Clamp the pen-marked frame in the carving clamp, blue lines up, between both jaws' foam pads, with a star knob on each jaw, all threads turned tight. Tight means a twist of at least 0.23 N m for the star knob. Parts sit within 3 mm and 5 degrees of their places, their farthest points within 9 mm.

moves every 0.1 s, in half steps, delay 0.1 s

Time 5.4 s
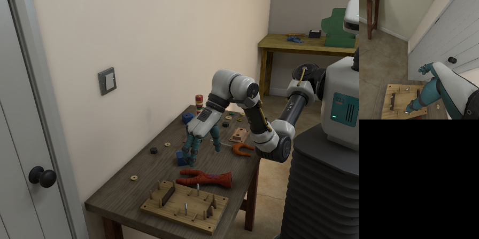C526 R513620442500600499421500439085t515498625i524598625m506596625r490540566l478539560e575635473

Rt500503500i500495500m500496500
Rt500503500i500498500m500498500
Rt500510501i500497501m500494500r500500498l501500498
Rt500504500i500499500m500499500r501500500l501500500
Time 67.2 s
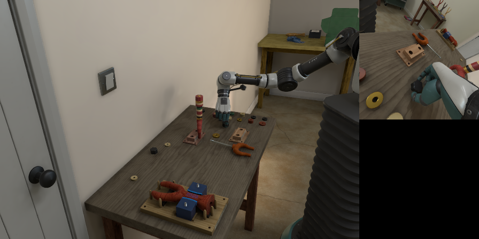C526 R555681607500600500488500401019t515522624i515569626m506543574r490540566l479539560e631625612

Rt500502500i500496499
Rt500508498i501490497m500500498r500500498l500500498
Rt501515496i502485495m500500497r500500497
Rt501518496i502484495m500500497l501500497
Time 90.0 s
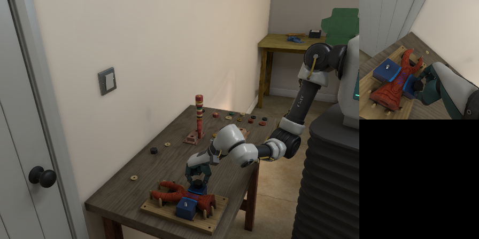C526 R510666465500600500410500544014t508527623i517567625m507545562r490543556l478542551e594647497

R504496502500520500500
R504496502502518499500t519540481
R503496500500498500500
hold
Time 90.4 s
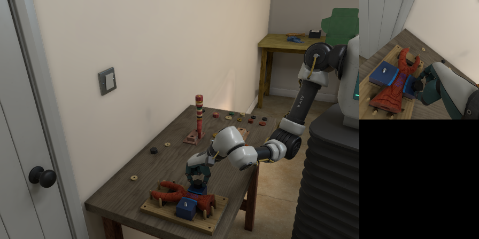C526 R510666465499600500414499550014t508527623i517567625m507545562r490543556l478542551e594647496

Rt520540480
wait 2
R503498500500502500500t515531489i504468487
Rt506511498i500489497
R503496500t500499500i500501500
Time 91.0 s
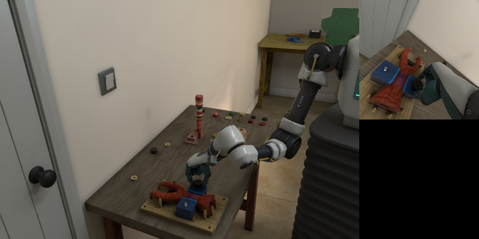C526 R510666465499600499412499547015t509526624i516567625m507545562r490543556l478542551e594647496

R504492499t501497500i501503500
R504478499t501496500i500505500
R502462503t505482500i500517500m500499505r500498504l500498504
R491454521t505481500i499522499m500498507r500499504l500499503
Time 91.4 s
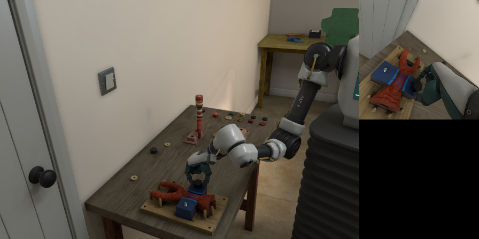C526 R510662465499600499413500548025t510520624i517575626m507545563r490542557l478541551e593646496

R477456543500502500500t505486501i499513500m500499508r500498507l501498506
R461468569500504500500t503495500i499503500m499500506l501499503
R452484588t501500500m499500505r500500504l500500502
R449494598502504499500i499498500r500500502l500500502
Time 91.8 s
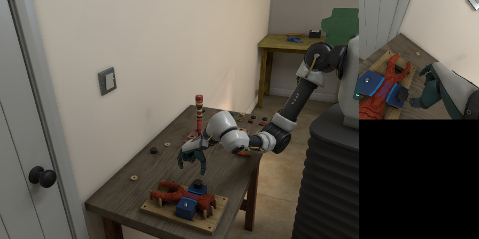C526 R503656479499600499413500550044t515506624i516587625m506544572r490540563l478539556e584644509

R448494599m500500502r500500502
R448494599500504500500
R448496599500504500500r500500502l501500502
R448496599500504500500
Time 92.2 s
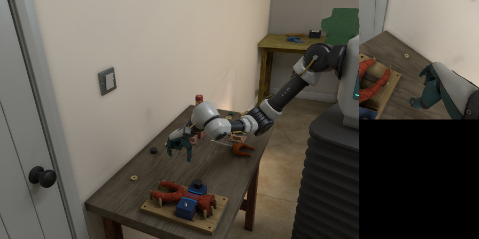C526 R492656500500600500415500552043t515507624i515586625m506544574r490540565l478539558e575635532

R448494599501504502500
R449494598501504502500
R448496599500504500500
R446496597500504500500
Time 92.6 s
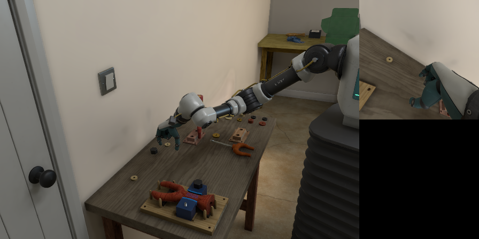C526 R481656521500600500416500555043t515507624i515586625m506544574r490541566l479539559e569620552

R448498596500504500500
R448504596501504502500
R451512589501504502500
R462524574
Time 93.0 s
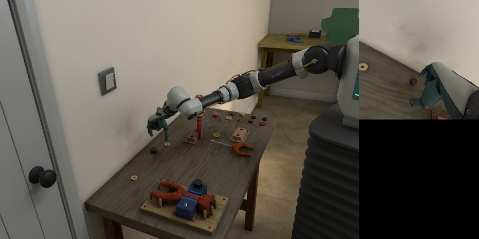C526 R470658541500600500418500557043t515507624i515586625m506544574r490541566l479539559e566611558

R472532554500502500500
R486534529
R495530511
R501518502
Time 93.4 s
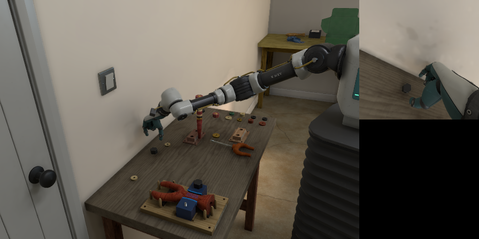C526 R465665549501600500418501558043t515507624i515586625m506544574r490541566l479539559e566614554

hold
hold
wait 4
R504494499
hold
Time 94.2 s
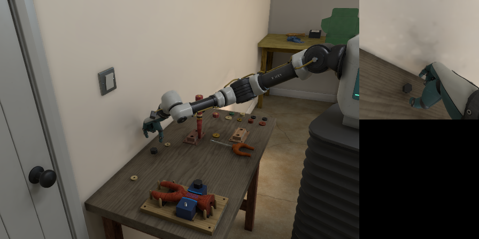C526 R465666549500600500418500558043t515507624i515586625m506544574r490541566l479539559e566615554

hold
hold
R498516497501504502500t500506500i500495500
R494538495
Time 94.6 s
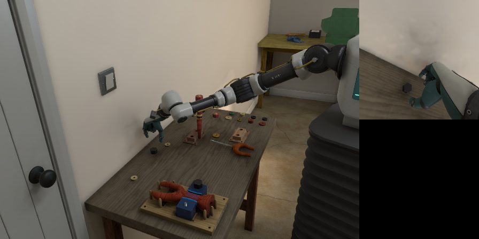C526 R465666549500600500419500558043t515507624i515586625m506544574r490541566l479539559e566616552

R497556492500504500500i500495500
R500556497t500504500i500495500
R504546499t500504500i500495500
R503530500i500495500
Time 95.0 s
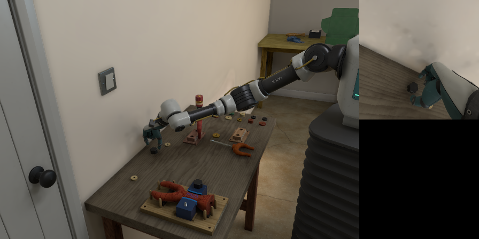C526 R464678548500600500420500560033t515513624i515580625m506544574r490541566l479539559e565622543

R503512500t500504500i500495500
Ri500495500
Rt500504500i500495500
Rt500504500i500495500
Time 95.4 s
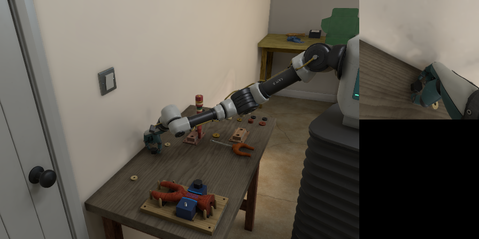C526 R464681548500600500420500560026t515518624i515574625m506544574r490541566l479539559e565622542

Rt500504500i500495500
Rt500503500i500495500
Rt500504500i500495500
Ri500494500
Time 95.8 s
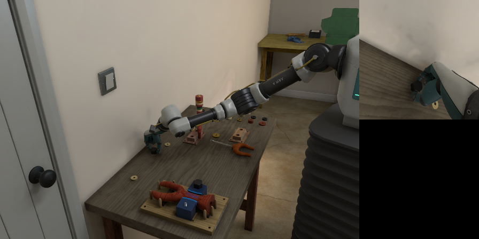C526 R464681548500600500420500560020t515521624i515569626m506544574r490541566l479539559e565622542

Rt500502500i500496499
Rt501508498i501490497m500500498r500500498l500500498
Rt501515496i502485495m500500497r500500497
Rt502518496i503484495m500500497l501500497
